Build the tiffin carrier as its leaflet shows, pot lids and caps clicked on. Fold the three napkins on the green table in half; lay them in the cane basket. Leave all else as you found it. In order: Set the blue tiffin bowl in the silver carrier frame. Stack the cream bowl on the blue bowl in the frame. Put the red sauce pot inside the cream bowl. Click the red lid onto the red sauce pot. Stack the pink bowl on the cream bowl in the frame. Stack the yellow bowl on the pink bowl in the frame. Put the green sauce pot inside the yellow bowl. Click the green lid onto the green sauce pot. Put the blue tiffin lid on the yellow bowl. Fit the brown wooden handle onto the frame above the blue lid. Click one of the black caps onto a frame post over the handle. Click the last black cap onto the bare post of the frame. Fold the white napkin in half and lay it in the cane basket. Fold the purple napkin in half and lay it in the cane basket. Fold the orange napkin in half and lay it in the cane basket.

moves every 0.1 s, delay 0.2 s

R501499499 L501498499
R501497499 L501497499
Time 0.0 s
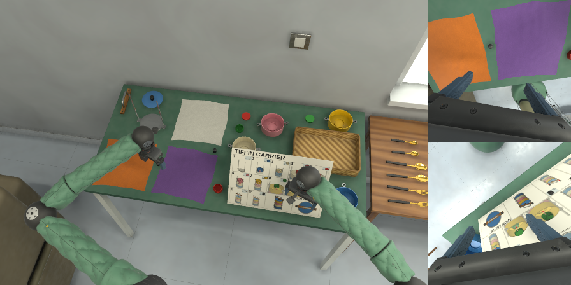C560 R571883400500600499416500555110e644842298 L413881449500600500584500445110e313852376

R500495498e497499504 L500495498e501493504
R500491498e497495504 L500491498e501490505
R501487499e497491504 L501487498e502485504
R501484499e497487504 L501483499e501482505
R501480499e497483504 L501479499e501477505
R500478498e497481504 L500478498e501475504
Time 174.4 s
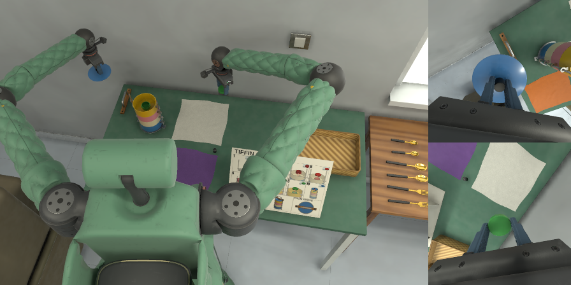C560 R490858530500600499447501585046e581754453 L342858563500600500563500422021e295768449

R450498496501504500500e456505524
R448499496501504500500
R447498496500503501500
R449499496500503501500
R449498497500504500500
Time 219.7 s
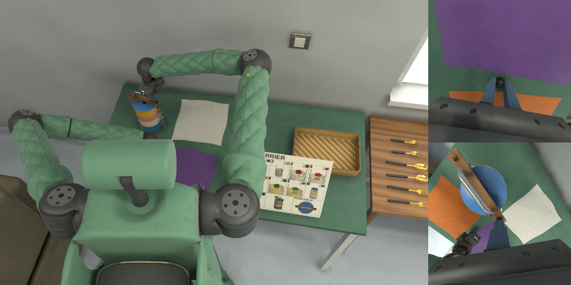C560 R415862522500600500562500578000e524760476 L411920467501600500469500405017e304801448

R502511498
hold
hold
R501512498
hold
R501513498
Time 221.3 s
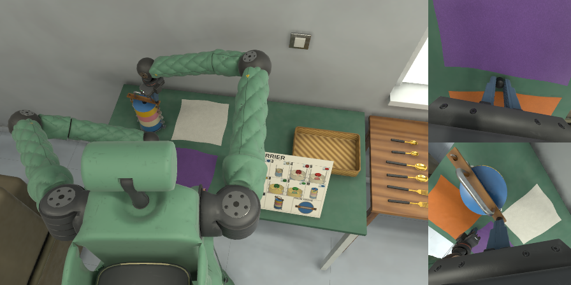C560 R415862522500600500562500578000e523761476 L411920467501600500469500405017e304801448

R502514498
R501511498
R501507498
R501503498
R501500498
R501498498
R501496498
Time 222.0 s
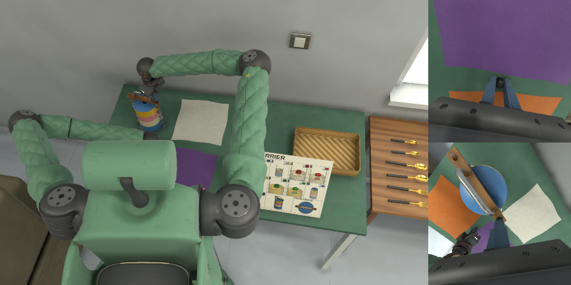C560 R415862522500600499562500578000e524760476 L411920467501600500469500405017e304801448

hold
hold
R502498498
hold
hold
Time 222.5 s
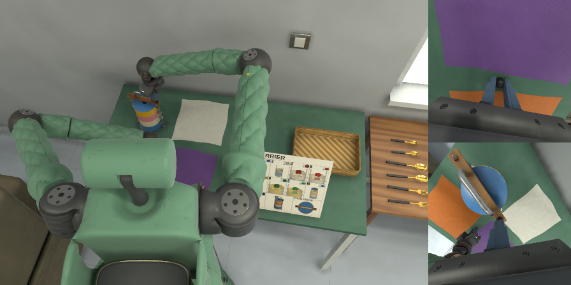C560 R414861521500600500562500578000e524759476 L411920467501600500469500405017e304801448

R501499499
R501499499500500500527
hold
hold
hold
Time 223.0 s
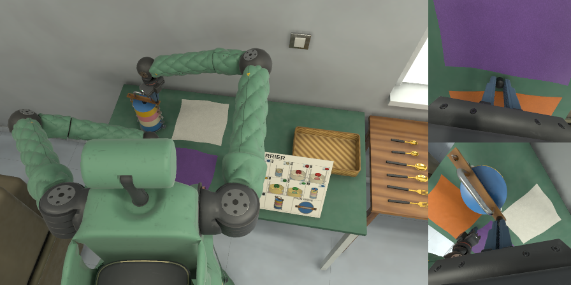C560 R415861521500600500562500578014e524759476 L411920467501600500469500405017e304801448

hold
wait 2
R501501499
R501503499
R501505498
R501505498
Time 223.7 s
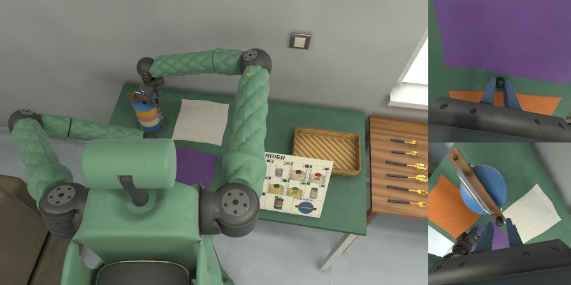C560 R415862521500600500562500578027e524760476 L411920467501600500469500405017e304801448

R501506499
R501505499
R501504499
hold
hold
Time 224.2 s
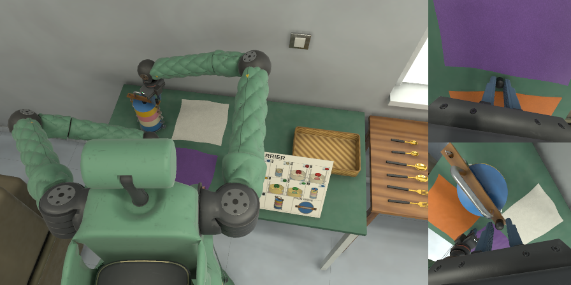C560 R415865521500600500562500578027e524762476 L411920467501600500469500405017e304801448

hold
R501499498500500500473
hold
hold
R501498499
hold
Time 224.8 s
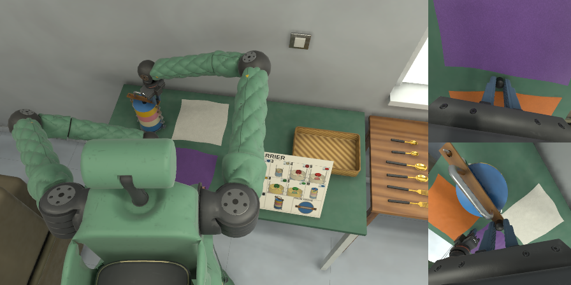C560 R415866521500600500562500578017e524762476 L411920467501600500469500405017e304801448

hold
hold
hold
R501497499
hold
R501496499
hold
R501495499
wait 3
R501497498501500500511
R501498498
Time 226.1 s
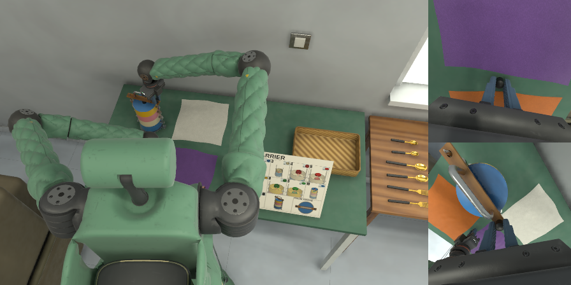C560 R415866522500600499562500578017e524762476 L411920467501600500469500405017e304801448

R501498498500500501500
R501499499
hold
hold
hold
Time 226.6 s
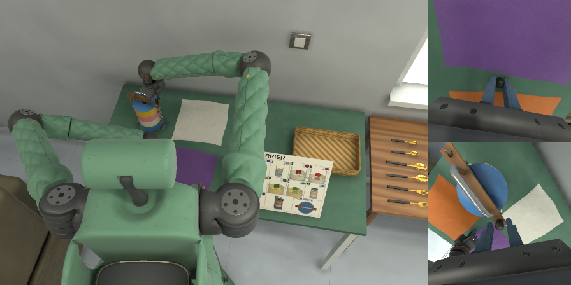C560 R415865521500600500562500578028e524762476 L411920467501600500469500405017e304801448

hold
R501490498
R502481498
R502470499
R503466500500498500500 L501497499
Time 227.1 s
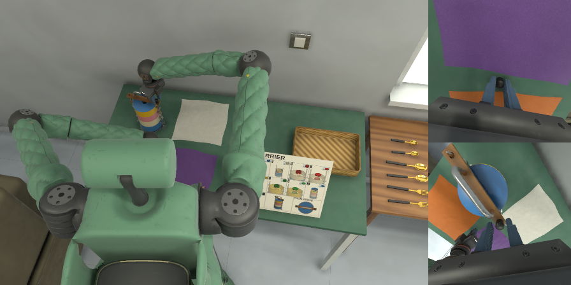C560 R415863522500600500562500578028e524762476 L411920467501600500469500405017e304801448

R509470503500492500500 L500492499
R517482506500486500500 L500486499
R521493508500483500500e507501499 L501478499
R522499510500482500500e507505499 L501470499
R521501509500481500500 L499464501
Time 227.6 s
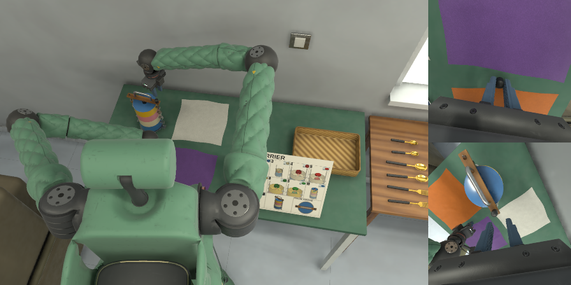C560 R419851524500600500550500586028e529755475 L411917467501600500469500405017e303800448

R522501509500481500500 L496460504
R522501509500481500500 L492460509
R522501509500481500500 L488461513e490475498
R522501509501482500500 L487463515e490474498
R521501509501482500500 L487463515
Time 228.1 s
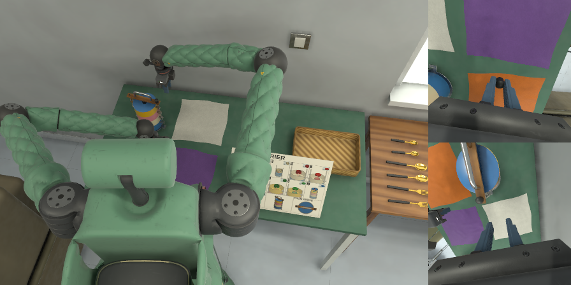C560 R431852529500600499517501598028e537755473 L408897470501600500469500405017e297790447

R521502509500482500500 L486464515
R521502509500482500500 L486464515
R521504509500482499500 L486463516
R519507509500482499500 L487464515
R517511509500482500500 L487464515e494480496
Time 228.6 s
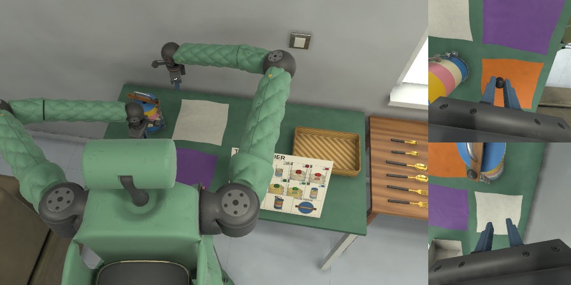C560 R442854534500600500483500599028e544757471 L400878479501600500469500405017e289777443

R516514509500481500500 L487464516
R516516510501481500500 L486465518
R515517509501482500500 L485468521
R515516509500482500500 L486476527
R515515509500482500500 L487485533
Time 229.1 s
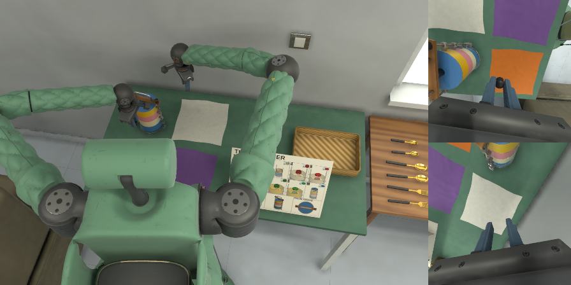C560 R450862540500600500450500587028e548762470 L393860489501600500469500405017e284766438

R516517509500482500500 L487492537e509497510
R516517510500481500500e492515502 L487493539e510497513
R515516510500481500500 L487493538e511498512
R515515510501482500500 L487493537
R516516508501482500500 L487493537
